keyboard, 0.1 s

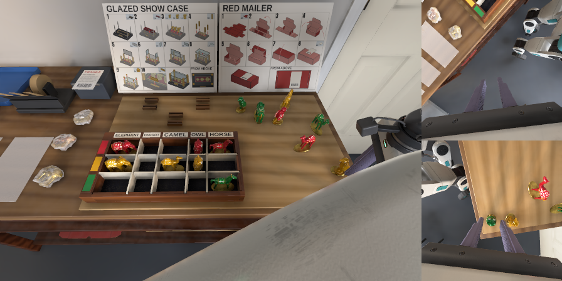R 354 454 215, 0 100 0, 31 0 95, 46. L -455 278 -2, 0 100 0, 80 0 -60, 32. Base. Head -25 53. Camera 519, 0 80 61, 100 0 0

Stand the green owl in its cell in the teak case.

R> a1 f1 x40
